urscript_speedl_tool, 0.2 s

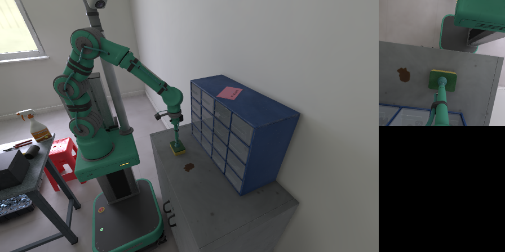R -87 644 751, 0 100 1, -66 -1 76, 40. Camera 670, -2 56 83, 100 3 0

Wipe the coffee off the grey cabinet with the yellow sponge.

speedl(in_tool([0.060, -0.182, -0.003, 0.00, 0.00, 0.00]), a=5)
rq_move(0)
